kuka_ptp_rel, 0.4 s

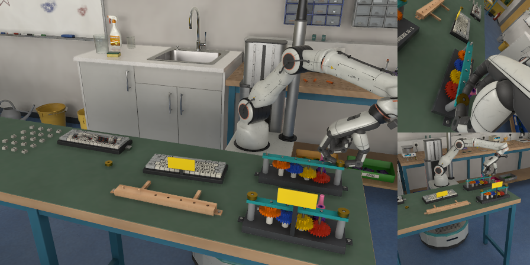R joints -50 34 64 -82 151 85, 473 361 942, 0 0 -100, -17 -99 0, 11, tips 25 43 155, 26 86 156, 9 64 89, -15 61 80, -31 59 72. Torso joints 361. Base. Camera 1560 249 1513, -86 -30 -41, -32 95 0

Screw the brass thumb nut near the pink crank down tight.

PTP_REL {A1 -0.18, A2 -0.88, A3 1.16, A4 1.69, A5 -2.75, A6 0.74}
GRIP(11.1)
SET_thumb({thumb_x -0.6, thumb_y -10.8, thumb_z 3.7})
SET_index({index_x -1.5, index_y 10.5, index_z 4.6})
